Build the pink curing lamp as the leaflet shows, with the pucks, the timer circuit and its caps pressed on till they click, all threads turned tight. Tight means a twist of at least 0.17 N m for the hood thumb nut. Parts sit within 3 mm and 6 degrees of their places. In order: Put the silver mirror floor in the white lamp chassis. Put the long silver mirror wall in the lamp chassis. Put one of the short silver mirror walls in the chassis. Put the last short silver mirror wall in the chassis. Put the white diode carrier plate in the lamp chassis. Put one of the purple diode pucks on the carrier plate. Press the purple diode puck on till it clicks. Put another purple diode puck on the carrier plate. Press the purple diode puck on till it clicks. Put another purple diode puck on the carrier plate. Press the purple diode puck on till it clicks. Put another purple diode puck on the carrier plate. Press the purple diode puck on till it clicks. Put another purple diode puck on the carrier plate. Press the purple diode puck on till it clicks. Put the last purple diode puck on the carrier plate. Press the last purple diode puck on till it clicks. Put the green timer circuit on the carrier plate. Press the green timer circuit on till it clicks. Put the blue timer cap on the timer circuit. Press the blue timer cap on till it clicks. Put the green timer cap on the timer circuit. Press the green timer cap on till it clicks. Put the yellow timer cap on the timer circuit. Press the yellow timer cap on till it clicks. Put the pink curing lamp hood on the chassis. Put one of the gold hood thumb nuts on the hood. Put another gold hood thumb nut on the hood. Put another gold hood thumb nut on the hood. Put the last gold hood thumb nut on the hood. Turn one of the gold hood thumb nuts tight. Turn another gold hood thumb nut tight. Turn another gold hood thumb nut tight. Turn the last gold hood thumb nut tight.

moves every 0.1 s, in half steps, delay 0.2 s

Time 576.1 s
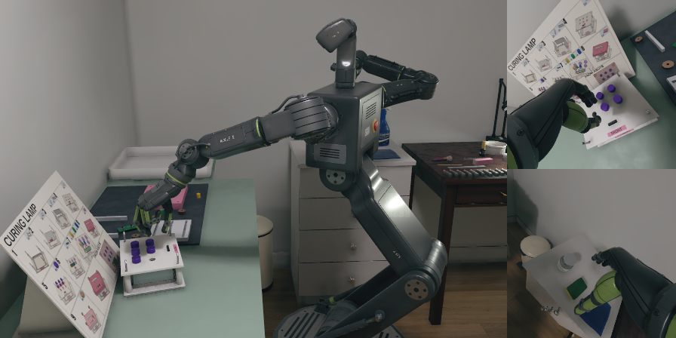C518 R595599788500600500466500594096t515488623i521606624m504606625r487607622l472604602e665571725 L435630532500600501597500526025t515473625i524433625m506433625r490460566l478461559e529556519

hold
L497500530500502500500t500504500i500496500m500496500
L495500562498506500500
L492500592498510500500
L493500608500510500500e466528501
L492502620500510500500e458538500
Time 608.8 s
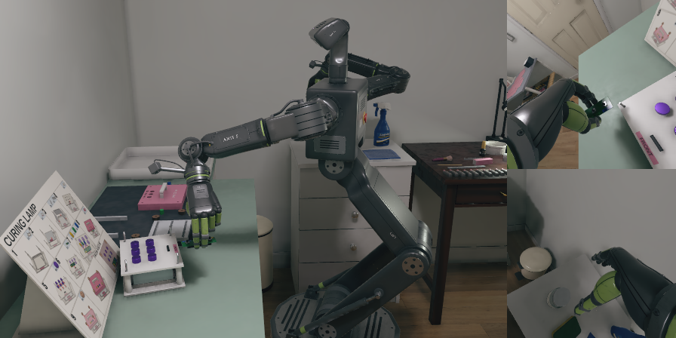C518 R572599818500600500452500588096t515488623i521606624m504606625r487607622l472604602e650572766 L462632520500600500485500599024t515474625i524435625m507436625r490459558l478458552e532562542

L464498525500566500500
L464498525500566500500
L466498527500566500500
L466498525500566500500
L466498525500566500500
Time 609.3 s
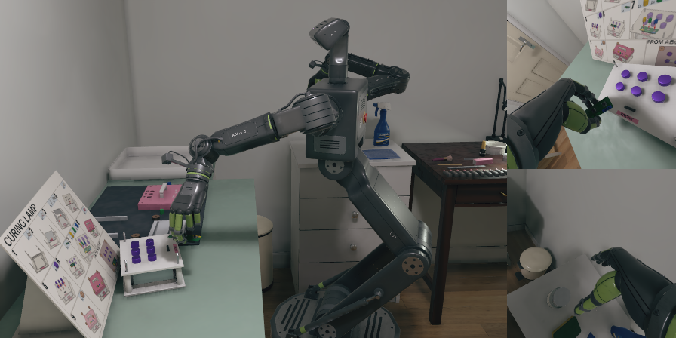C518 R572599818500600500452500588096t515488623i521606624m504606625r487607622l472604602e650572766 L452632527501600500547500588024t515474625i524435625m507436625r490459558l478458552e537558542

L466498525500564502500
L468498523500558502500
L470498520500552500500
L475500516500544500500
L481502514500534500500t502491498i500504499m499505498r500499500
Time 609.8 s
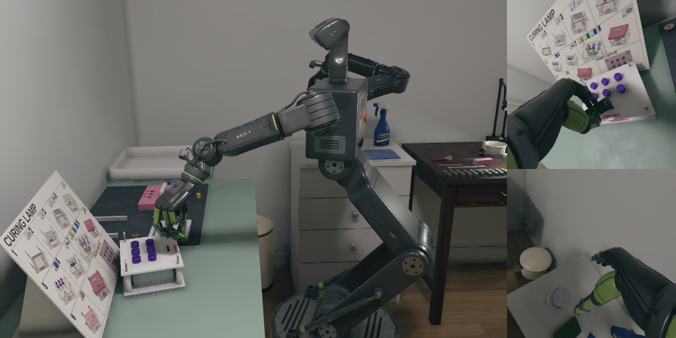C518 R572599818500600500452500588096t515488623i521606624m504606625r487607622l472604602e650572766 L443632534500600500588500547024t515474625i524435625m507436625r490459558l478458552e537558542

L489514509498522500500
L494526505498512500500
L496520504500506500500
L498508502
hold
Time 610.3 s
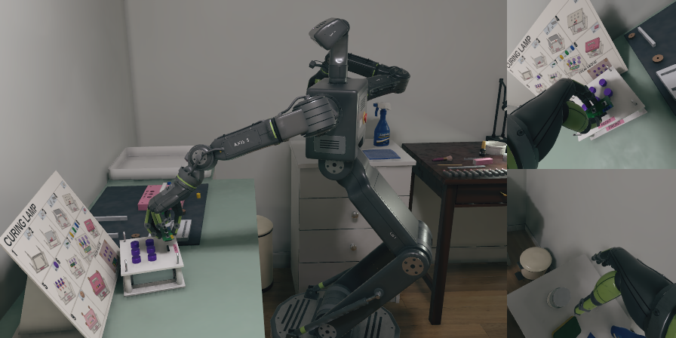C518 R572599818500600500452500588096t515488623i521606624m504606625r487607622l472604602e650572766 L440636537500600500597500525024t516474625i524435625m506436625r490458558l478458552e535561542

hold
Lt500491498
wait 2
L502506498
L505514494
L503518494
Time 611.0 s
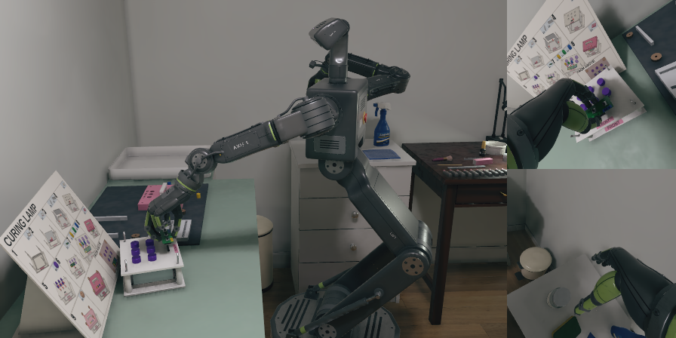C518 R572599818500600500452500588096t515488623i521606624m504606625r487607622l472604602e650572766 L440637536500600500597500524024t516474625i524435625m506436625r490458558l478458552e535561542

L500516500
L498510502
Lt499492499
hold
hold
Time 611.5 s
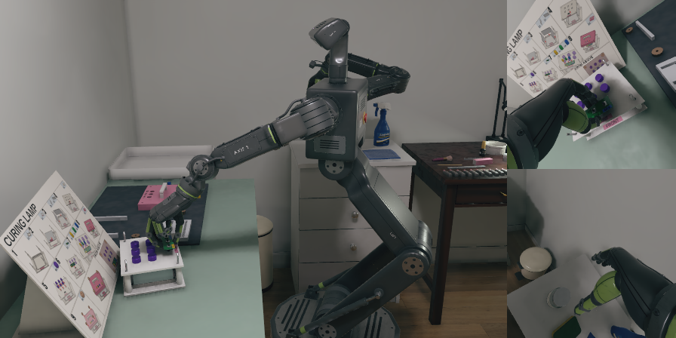C518 R571599817500600500452500588096t515488623i521606624m504606625r487607622l472604602e650572766 L440640536500600500597500524024t516475625i524435625m506436625r490458558l478458552e534562542

hold
L498500502500502500500
L498502502
L498508502
L500512502
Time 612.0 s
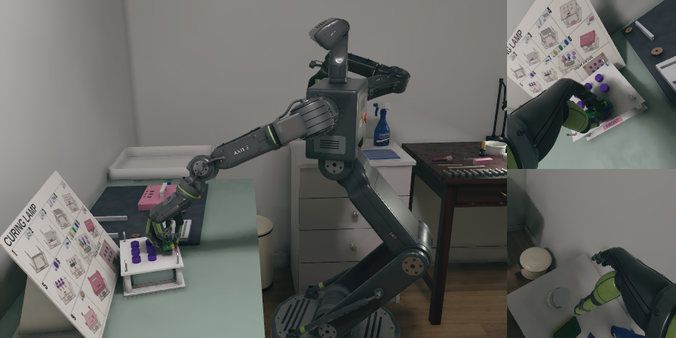C518 R572599818500600500452500588096t515488623i521606624m504606625r487607622l472604602e650572766 L440641536499600500597501523024t515475625i524436625m506436625r490458558l478458552e534562542

L500510500
hold
hold
hold
Lt500495499i500502499m500502499
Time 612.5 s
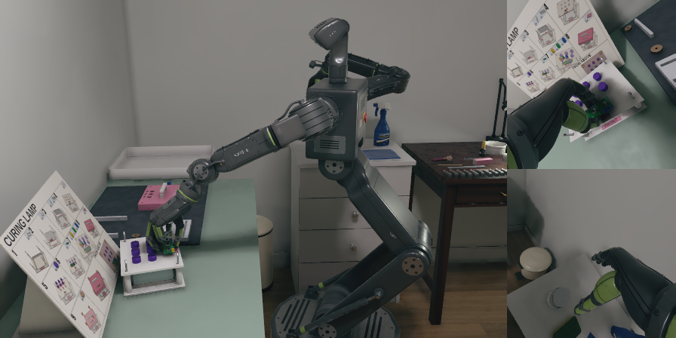C518 R572599818500600500452500588096t515488623i521606624m504606625r487607622l472604602e650572766 L441643536500600500597500523024t515475625i524436625m506436625r490458558l478458552e534563542

L498498502t501500500i500501500m500501500
Lt500502500i500498500m500498500
Lt500504500i500495500m500496500
Lt500507500i500491500m500491500r500500502l500501502
Lt500504499i500493500m500493500r500500503l500502504
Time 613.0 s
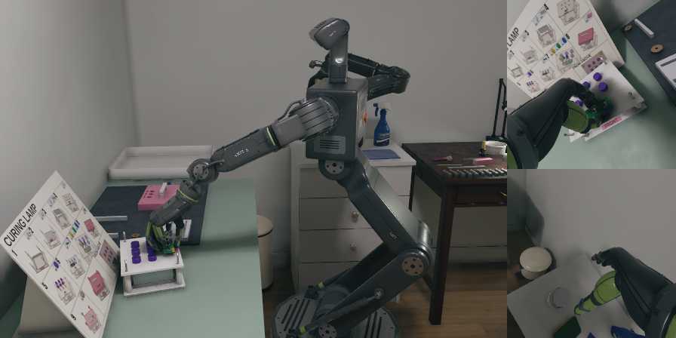C518 R572599818500600500452500588096t515488623i521606624m504606625r487607622l472604602e650572766 L440643535500600500597500523029t515477625i524433625m506434625r490458558l478458552e534563542

Lt500501499m500493500r500501504l500501503
Lm501494501r500500504l500500503
L498494502t500499500i499500500r500500502l500500503
L498484502t500499500m501495501r500500502l500500502
L498478502t500494500i500505500m500503501r500501503l501501503
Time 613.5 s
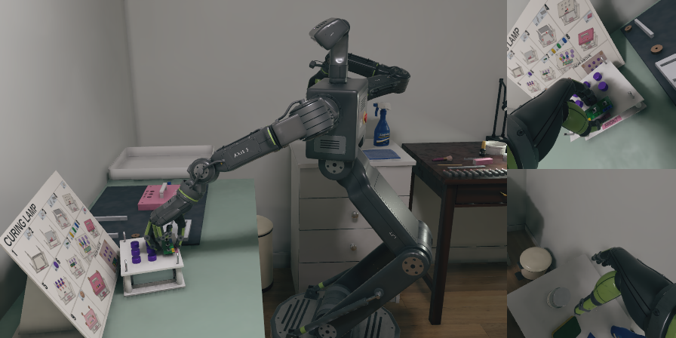C518 R572599818500600500452500588096t515488623i521606624m504606625r487607622l472604602e650572766 L441642535499600500597501524038t515480624i524427625m506428625r490458563l478460557e534562542

L500476502500500498500i500505500m500505500
L504480500501500492500t500495500i500505500r500501502
L508488499503498486500t500498500i500501500
L512494499506498482500t500494499i500503499m500503499r500500498l500500498
L514496499508498479500t500499500i500501500m500501500r500501500l500500499
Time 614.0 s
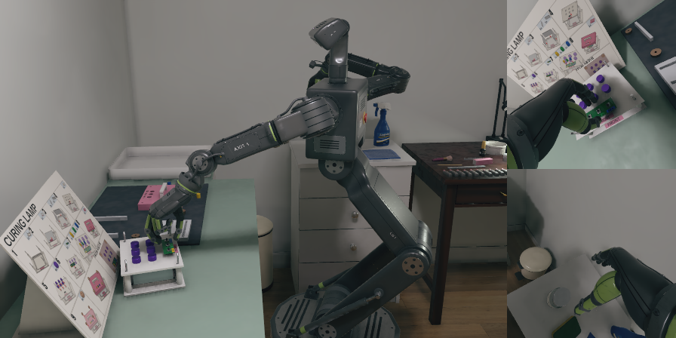C518 R572599818500600500452500588096t515488623i521606624m504606625r487607622l472604602e650572766 L442637535505600501597495524028t515474624i524432625m507431625r490460566l479461560e535562542

L512498499508498481500t500495499i500503499m500503499r500500499l500500499
L508504501505498486500t500499500i500499500m500501500r500500501l500500501
L504512500t500502500i500500501
L500518502i500499501m500500501r500500501
L500524502498500498500
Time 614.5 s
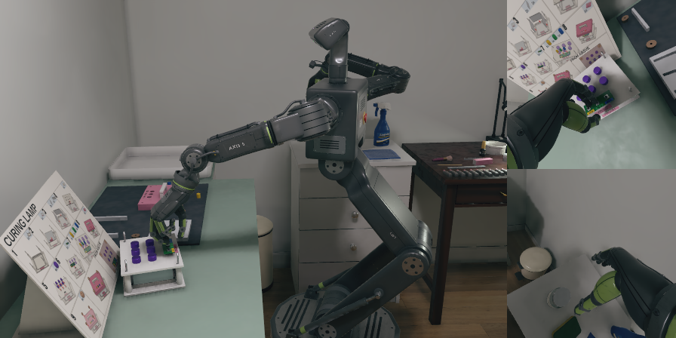C518 R571599818500600500452500588096t515488623i521606624m504606625r487607622l472604602e650572766 L445638535518598506595481525022t515471624i524434625m506433625r490460565l478461559e532564542

L502534502
L504540502i501496501
L506548501i501494502
L508550503
hold
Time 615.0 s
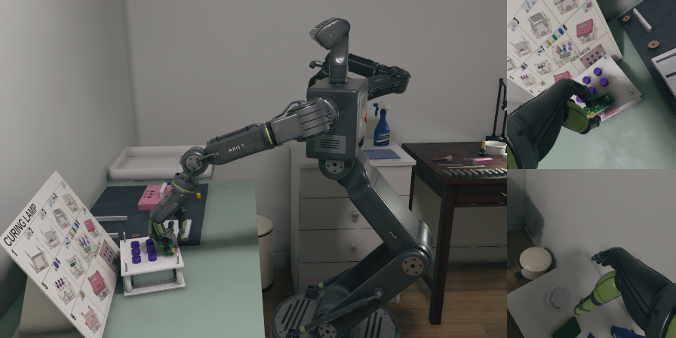C518 R572599818499600500452500588096t515488623i521606624m504606625r487607622l472604602e650572766 L444639535515599506595484526022t515473624i523441622m507433626r490460566l478461560e531564542

Li502489505
L514544501i502487505
Li502486505
Li502485506
L514538503i502483506
L512524503i503482506
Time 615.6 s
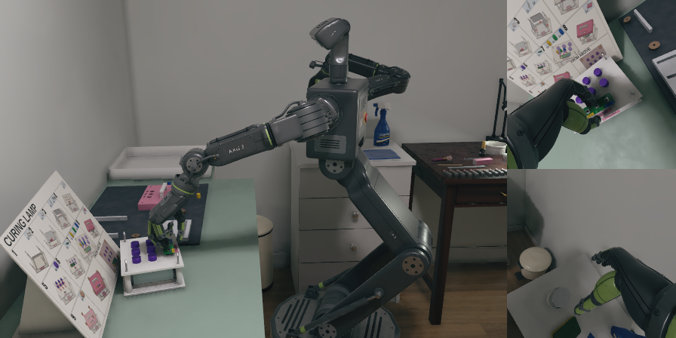C518 R572599818499600500452500588096t515488623i521606624m504606625r487607622l472604602e650572766 L443639535514599506595485526021t515473624i523441621m507433626r490460566l478461560e531565542

L512508501i503482505
L508492501i503480504
L502482500500500498500i502482503
L498476502497500508500i501494501
L502472502495500514500i499508499
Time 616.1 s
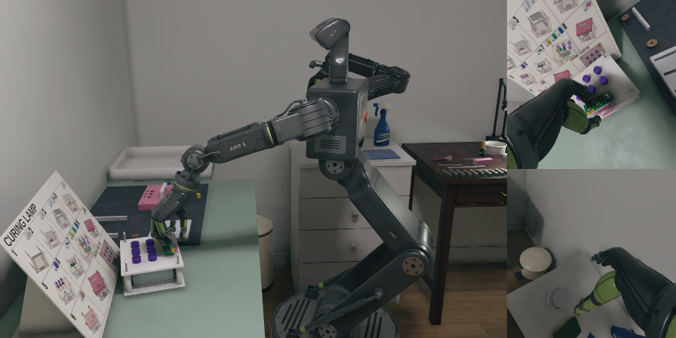C518 R571599818500600500452500588096t515488623i521606624m504606625r487607622l472604602e650572766 L446637535518598506595481525030t515473624i525423628m507433626r490460566l478461560e533563542

L506470503494500520500i498511499
L504470502494500520500i499509499e536484499
L502478502495500516500i499506498e526488500
L498486502497500510500
hold
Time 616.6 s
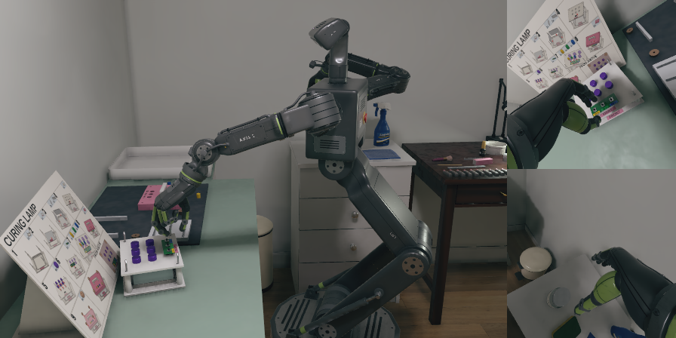C518 R572599818500600500452500588096t515488623i521606624m504606625r487607622l472604602e650572766 L446630535503600501597497526027t515474624i524431627m507433626r490460566l478461560e541558542

hold
hold
L500498502
hold
hold
hold
